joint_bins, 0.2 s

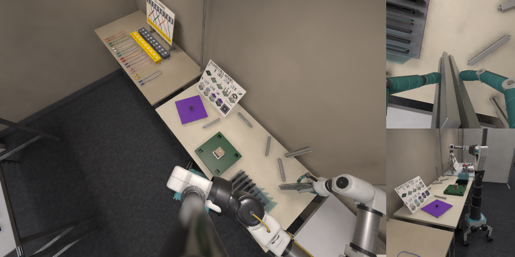R joints 96 113 -88 112 -91 98 -137, 251 -557 1124, -1 -2 -100, 71 -70 1, 30, tips 0 -21 198, 20 10 202, -18 11 201. Torso joints 493. Base. Head 24 69. Camera 23 8 1992, 33 15 -93, 40 -91 -1

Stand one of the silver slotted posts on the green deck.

134 119 130 149 134 136 154 22 128 128 128 128 128 128 128 128 128 129 128 128 128 128 128
